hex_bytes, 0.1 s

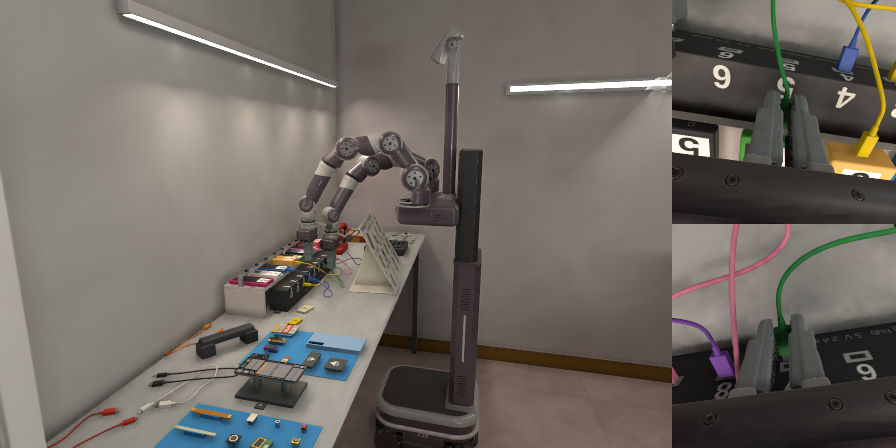R -27 552 1815, 0 100 1, -29 0 -96, 14. L -118 487 1715, 0 100 1, -29 1 -96, 10. Base. Camera 1408, 0 20 98, 100 1 0

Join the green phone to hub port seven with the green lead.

7EE7FE801800800800FFF800800800800800800FFF800800800
